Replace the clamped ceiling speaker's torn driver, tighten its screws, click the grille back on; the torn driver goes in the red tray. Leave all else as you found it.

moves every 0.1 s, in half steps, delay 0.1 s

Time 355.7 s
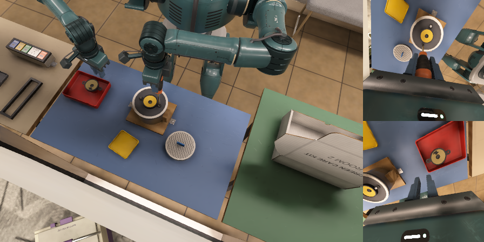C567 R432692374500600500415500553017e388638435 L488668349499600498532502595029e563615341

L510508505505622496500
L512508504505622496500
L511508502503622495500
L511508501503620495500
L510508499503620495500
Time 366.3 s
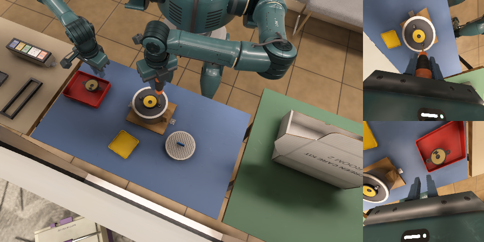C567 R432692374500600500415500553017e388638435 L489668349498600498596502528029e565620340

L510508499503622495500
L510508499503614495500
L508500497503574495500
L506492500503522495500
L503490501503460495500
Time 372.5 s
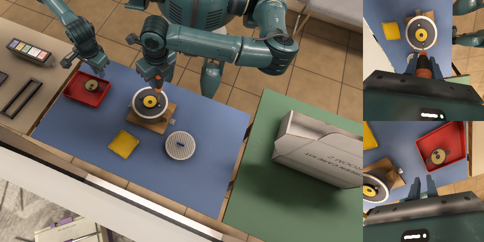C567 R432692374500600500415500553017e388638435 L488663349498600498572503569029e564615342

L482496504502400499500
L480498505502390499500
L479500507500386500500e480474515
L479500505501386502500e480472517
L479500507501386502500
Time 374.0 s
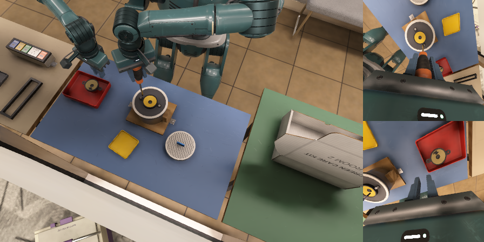C567 R432692374500600500415500553017e388638435 L473662353500600500414500449029e547598355

L498508501500438500500
L500504500500460500500
L500502500500480500500
L500500500
hold
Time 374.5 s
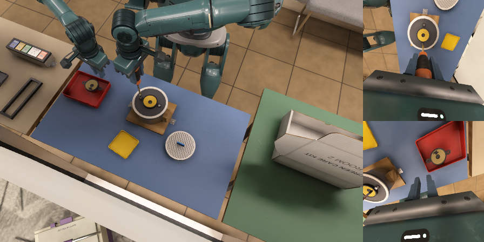C567 R432692374500600500415500553017e388638435 L472663353500600500450500413029e546595359

hold
L501506502500498500500
L499512503500496500500
L499512503
L499508503
L501508502
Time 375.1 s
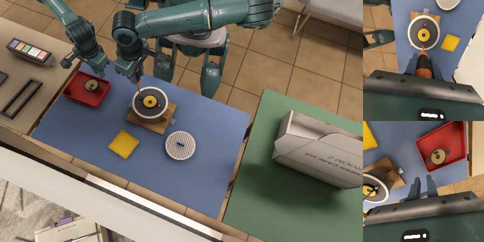C567 R432692374500600500415500553017e388638435 L472665354500600500452500412029e545595358

L500508500
L500510500
L500510500
L500508500
hold
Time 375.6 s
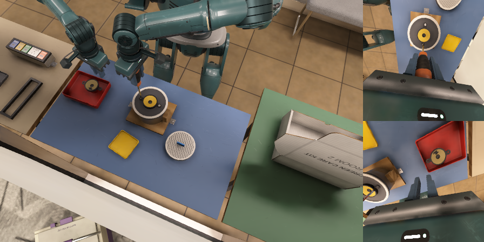C567 R432692374500600500415500553017e388638435 L472667354500600500452500412029e545596358

hold
L498510501500548500500
L496510499500596500500
L494510500502618499500
L492510503502620499500
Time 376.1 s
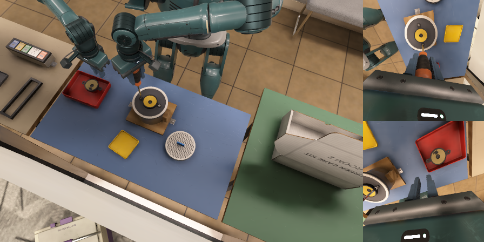C567 R432692374500600500415500553017e388638435 L472667354500600499420500440029e545598356

L493510504503622501500
L494510506503622501500
L494510506504620501500
L494510508504622499500
L497510510504620499500
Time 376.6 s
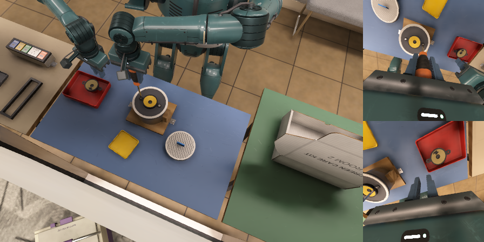C567 R432692374500600500415500553017e388638435 L470667354500600498409501541029e545605352

L499510511504620501500
L502510512504622501500
L502510512506620498500
L504510511506620498500
L506510511506620498500
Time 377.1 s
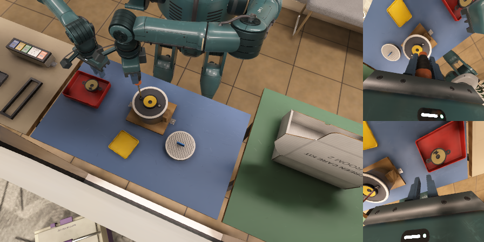C567 R432692374500600500415500553017e388638435 L470667356499600497503503600029e545612349

L508510510506622498500
L507510508505622496500
L508510506505620496500
L510510505505620496500
L511510502505620496500
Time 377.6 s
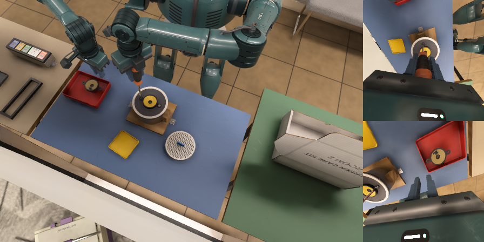C567 R432692374500600500415500553017e388638435 L471667357498600498584503554029e546616347

L511510501503620497500
L508510499503620495500
L508508497503614495500
L506500498503574495500
L504492501503522497500
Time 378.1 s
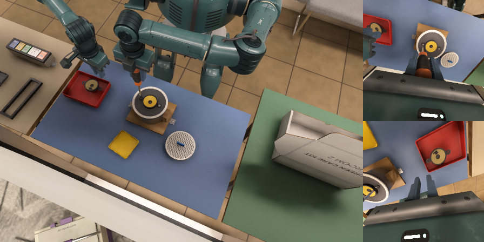C567 R432692374500600500415500553017e388638435 L473667356498600499590501457029e547621345

L501490504503458497500
L497492505501410497500e496478508
L495496504500386500500
L494498502498382501500
L494500500500382500500
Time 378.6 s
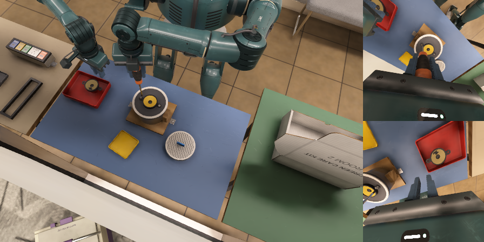C567 R432692374500600500415500553017e388638435 L472665357500600500599500514029e546618346

L492500501500382500500
L491500499500380500500
L493500498500380500500
L494500496500382500500
L496500495500382500500
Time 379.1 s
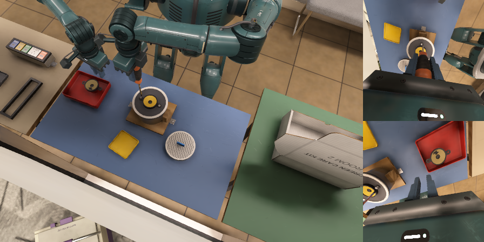C567 R432692374500600500415500553017e388638435 L470666357499600500535500594029e545614348

L498498494499380498500
L498500494499380498500e496472514
L499500492497380499500
L500500494498382501500
L503500495500380500500
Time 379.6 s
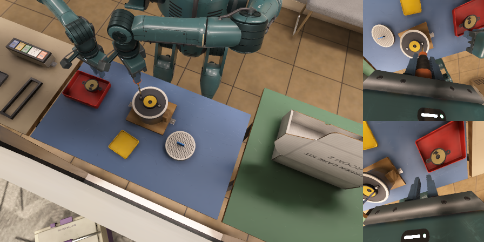C567 R432692374500600500415500553017e388638435 L470666355500600499435501576029e544608351

L504498494500382500500
L504498494500380500500
L505500496500382500500
L508500497500382500500
L508500497499380498500
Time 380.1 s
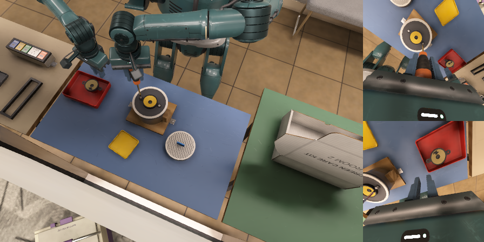C567 R432692374500600500415500553017e388638435 L471666354500600500402500480029e545602354

L506498500500380500500
L505500503500388500500
L505510503500428500500
L503518501
L500516500500496500500
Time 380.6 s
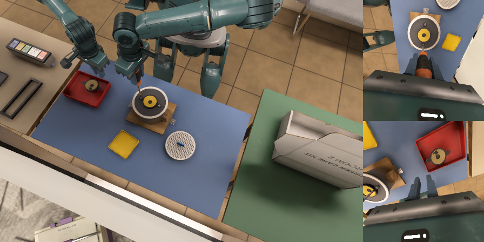C567 R432692374500600500415500553017e388638435 L472667354500600500451500413029e545596358

hold
hold
L498510501502548499500
L496510499502596499500
L494510500502620499500
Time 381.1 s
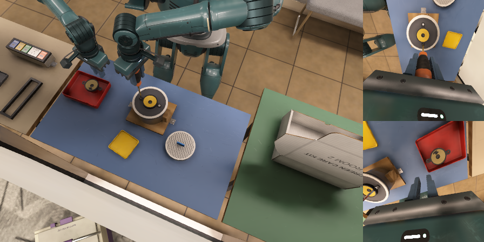C567 R432692374500600500415500553017e388638435 L472667354500600500427500432029e545598356

L492510503502622499500
L493510504502622499500
L494510506502622499500
L494508508504620501500
L496508508504622501500e497526486
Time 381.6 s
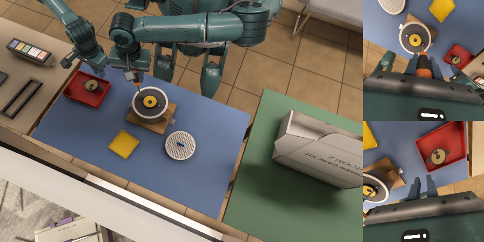C567 R432692374500600500415500553017e388638435 L470667354501600498402501521029e545604353

L497508510504622501500
L498508511504622499500
L500508513504622499500
L502508512506622498500
L504506511506622498500
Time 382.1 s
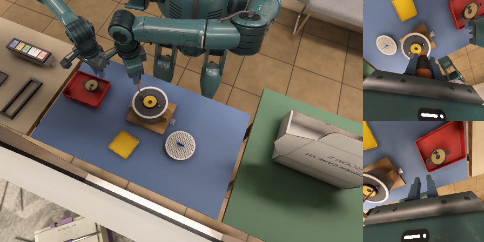C567 R432692374500600500415500553017e388638435 L470667356500600497471503596029e544609350

L506506511506622498500
L507506508506622498500
L509506508507622496500
L508506506505622496500
L510506505505622496500
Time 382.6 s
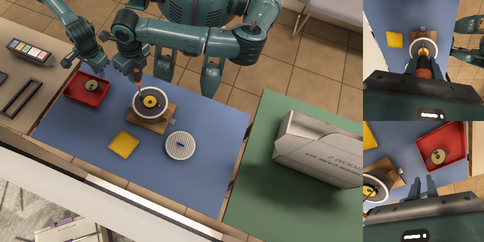C567 R432692374500600500415500553017e388638435 L471667357498600498570503571029e546615348

L511506502505622496500
L511506501505622496500
L508506499503620495500
L508506499503614495500
L506498500503576495500
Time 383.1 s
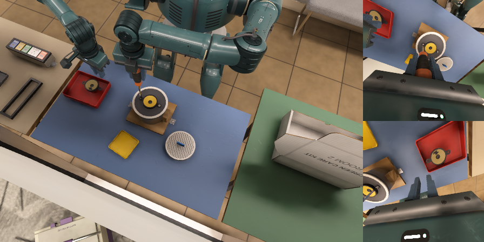C567 R432692374500600500415500553017e388638435 L472667356498600499596501473029e547620345

L504490501503524497500
L503488503503460497500
L499492504501410497500
L495498504499386498500e496480508
L492498503500382500500
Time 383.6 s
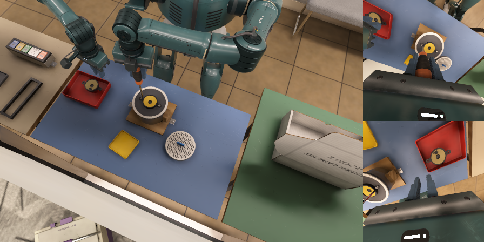C567 R432692374500600500415500553017e388638435 L473666357500600500600500492029e547619346

L492498501500382500500
L494500500500380500500
L493500498498380501500
L493500498498382501500
L495500497500382500500e499474511
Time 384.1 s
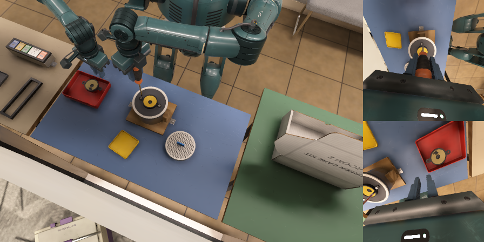C567 R432692374500600500415500553017e388638435 L471666357500600500554500584029e545615348

L496500495500382500500
L497498492500380500500
L498500494500380500500
L500500494500380500500
L502500493499380498500
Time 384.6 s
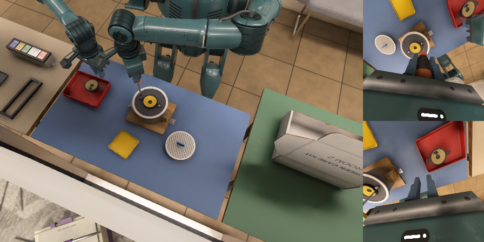C567 R432692374500600500415500553017e388638435 L470666356500600500453500588029e545609350

L502500493500380500500
L502500493498382501500
L504500494499382498500
L506498498499380498500
L506498498500380500500
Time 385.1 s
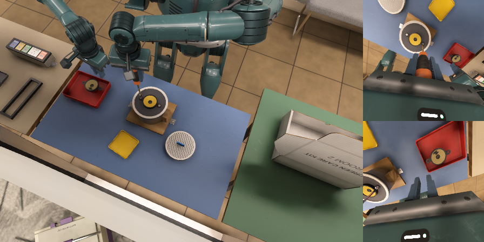C567 R432692374500600500415500553017e388638435 L471666354500600500400500501029e545603353

L508500499500382500500
L508500499500382500500e501466523
L506500500500390500500
L503508501500428500500
L503516501
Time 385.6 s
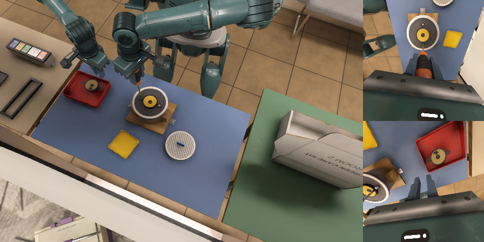C567 R432692374500600500415500553017e388638435 L472667354500600500449500414029e545595359

L501514502500496500500
hold
hold
hold
L497508499501544497500
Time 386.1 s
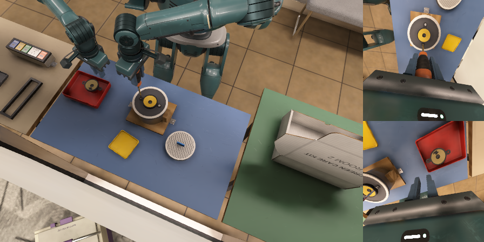C567 R432692374500600500415500553017e388638435 L472667354500600500452500412029e545595359

L495508497501588497500
L496508499502610499500
L494508500502610499500
L494508502502612499500
L493508504502612499500
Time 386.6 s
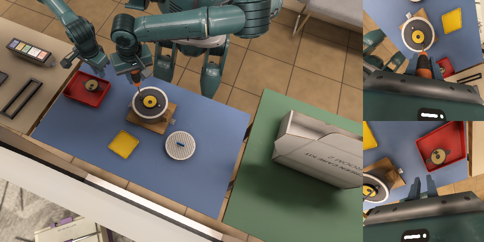C567 R432692374500600500415500553017e388638435 L471667354501600499404501471029e545600355

L496508506503612501500
L496506508503604501500
L497500505503568501500
L497492505504522501500
L501490502504464501500
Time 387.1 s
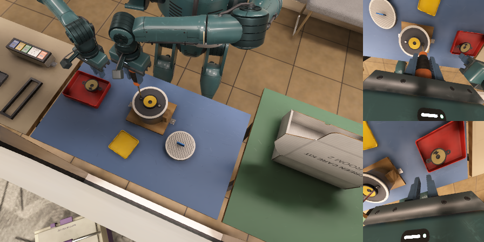C567 R432692374500600500415500553017e388638435 L470667354500600498412501547029e545605352

L502490499503418501500
L504496494500396500500
L507498496500392500500
L508500497500392500500
L506500500499392498500e499468522
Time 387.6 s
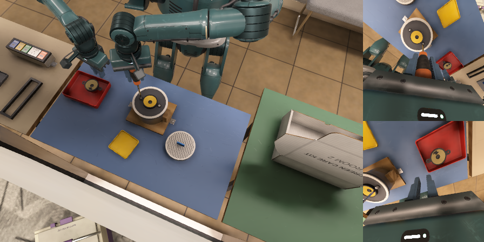C567 R432692374500600500415500553017e388638435 L471666354500600500407500463029e546600355

L506500500499390498500
L504500501500398500500
L503508501500436500500
L502516499500484500500
L498514501500544500500
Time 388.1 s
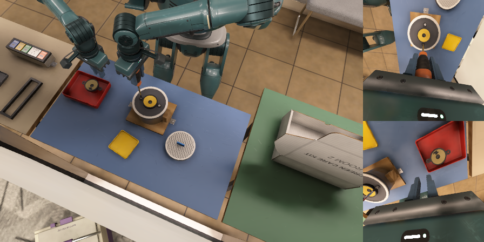C567 R432692374500600500415500553017e388638435 L472667354500600500450500413029e545595359

L496508499500590500500
L494508500500614500500
L494508500502620499500
L492508503502622499500
L493508504502622499500
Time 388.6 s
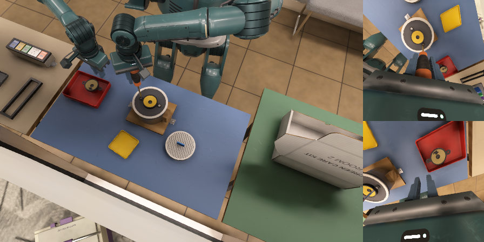C567 R432692374500600500415500553017e388638435 L471667354501600499402500479029e545600355

L494508506503622501500
L496508508504622501500
L497508510504622501500
L498508511504622499500
L499508511504622499500
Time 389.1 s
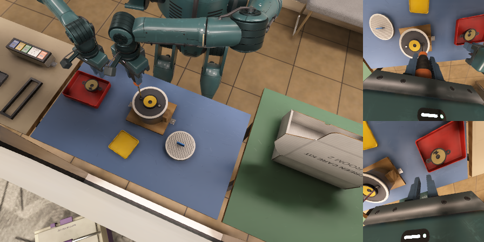C567 R432692374500600500415500553017e388638435 L470667355500600498434502575029e545607351

L502508512506622498500
L504508511506622498500
L506508511506620498500
L507508508506622498500
L509508508506622498500
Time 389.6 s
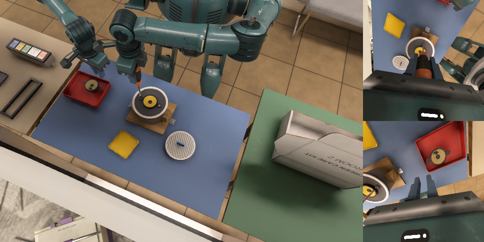C567 R432692374500600500415500553017e388638435 L470668356499600497534503594029e545613349

L508508506505622496500
L510508505505622496500
L510508503505622496500
L511508501505622496500
L510508499504622494500
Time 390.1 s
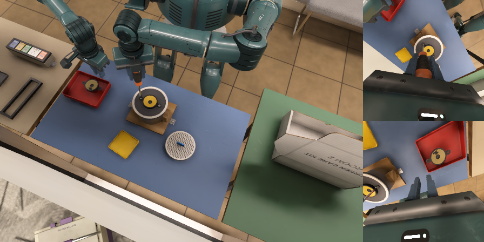C567 R432692374500600500415500553017e388638435 L472668357498600498599502514029e547618346

L508506499503614495500
L506498500503572495500
L504490501503522495500
L503488503503460497500
L500492506501410497500e496478508
